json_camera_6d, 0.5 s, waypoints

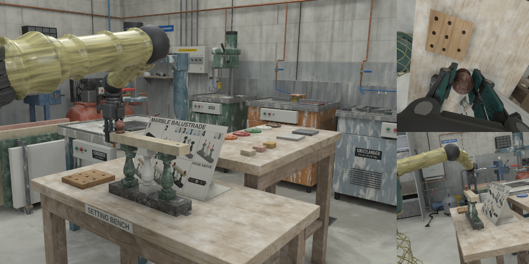R -358 25 1575, -2 98 18, 63 -13 76, 34. Base. Camera 1271, 1 -98 -19
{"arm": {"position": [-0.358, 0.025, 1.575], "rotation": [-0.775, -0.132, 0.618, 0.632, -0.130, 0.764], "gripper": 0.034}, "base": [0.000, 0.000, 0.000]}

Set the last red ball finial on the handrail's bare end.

{"arm": {"position": [-0.220, -0.041, 1.454], "rotation": [-0.775, -0.127, 0.619, 0.631, -0.125, 0.765], "gripper": 0.024}, "base": [0.000, 0.000, 0.000]}
